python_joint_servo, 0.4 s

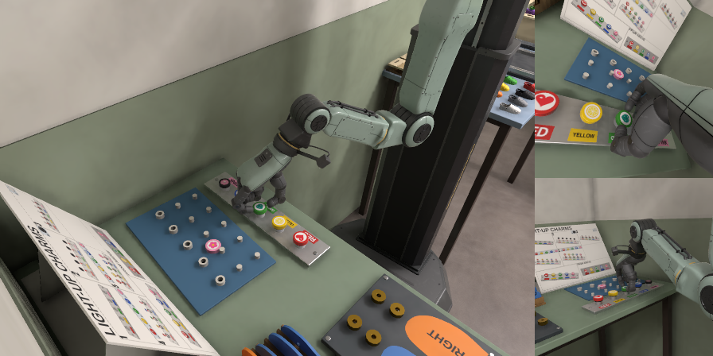R joints 22 -2 119 -3 -79 5, 519 -171 846, 1 -1 -100, 89 -46 1, 20, tips 22 29 129, 23 83 130, 8 52 89, -13 48 79. Torso joints 649. Camera 1038 282 1535, -58 -48 -65, -65 76 1
arm.servo_j([0.385, -0.036, 2.073, -0.061, -1.384, 0.083])
arm.gripper.move(0.020)
arm.move_thumb(0.022, 0.029, 0.129)
arm.move_index(0.023, 0.083, 0.130)
arm.move_middle(0.008, 0.052, 0.089)
arm.move_ring(-0.013, 0.048, 0.079)
torso.move(0.649)

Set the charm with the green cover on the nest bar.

arm.servo_j([0.550, 0.023, 2.008, 0.340, -1.461, -0.513])
arm.gripper.move(0.019)
arm.move_thumb(0.022, 0.028, 0.129)
arm.move_ring(-0.013, 0.048, 0.080)
